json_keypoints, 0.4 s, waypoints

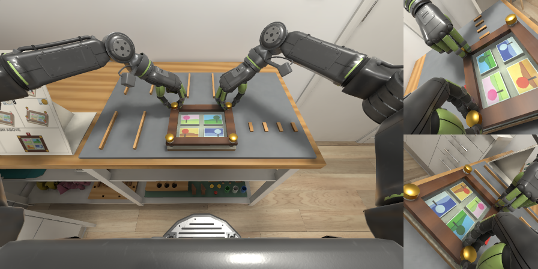R 504 -100 70, -1 0 -100, -24 97 0, 16, tips 14 34 123, 24 64 125, 5 66 125, -9 40 59, -21 40 54. L 504 101 70, 0 0 -100, -22 98 0, 16, tips 17 -34 123, 24 -67 126, 5 -65 125, -10 -41 57, -22 -41 52. Base. Head 0 54. Camera 97 0 451, 59 0 -81, 0 -100 0
{"right": {"points": [505.5, -99.8, 189.7, 508.2, -117.7, 69.7, 499.4, -82.3, 69.7], "thumb": [14.3, 33.9, 123.1], "index": [23.6, 64.5, 124.9], "middle": [5.3, 66.3, 125.0], "ring": [-9.4, 40.3, 58.9], "little": [-21.1, 40.2, 53.5]}, "left": {"points": [504.2, 101.4, 190.1, 499.9, 118.7, 70.0, 507.8, 83.2, 70.1], "thumb": [16.7, -34.5, 123.0], "index": [24.0, -67.0, 125.6], "middle": [5.3, -64.8, 124.9], "ring": [-9.9, -40.9, 57.4], "little": [-21.7, -41.0, 52.3]}, "base": [0.0, 0.0, 0.000], "head": [-0.002, 0.942]}

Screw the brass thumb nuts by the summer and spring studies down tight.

{"right": {"points": [504.6, -102.2, 188.9, 501.2, -113.6, 69.1, 505.3, -93.1, 68.8], "thumb": [17.4, 56.0, 114.2], "index": [21.5, 51.0, 120.7], "middle": [5.3, 50.3, 119.0], "ring": [-10.4, 41.3, 56.9], "little": [-21.1, 41.2, 51.5]}, "left": {"points": [505.6, 103.5, 190.5, 507.3, 113.3, 70.4, 503.1, 93.1, 70.5], "thumb": [16.6, -55.5, 114.1], "index": [21.7, -49.4, 120.5], "middle": [5.3, -51.7, 119.9], "ring": [-9.9, -41.0, 57.1], "little": [-21.6, -41.6, 51.3]}, "base": [-0.1, -0.1, 0.000], "head": [0.000, 0.941]}
